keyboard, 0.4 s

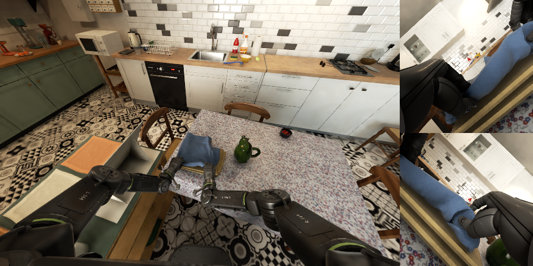R 43 716 403, 6 71 71, -3 -71 71, 0, tips 22 47 98, 17 63 105, 2 44 108, -11 44 102, -23 45 92. L -101 713 442, 30 71 64, -31 71 -64, 4, tips 13 -24 103, 18 -41 105, 3 -41 107, -11 -40 103, -23 -40 92. Base. Head 3 46. Camera 728, 0 72 69, 100 0 0

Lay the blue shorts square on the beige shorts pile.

R> d3 r1 s7 L> d3 s4 x4
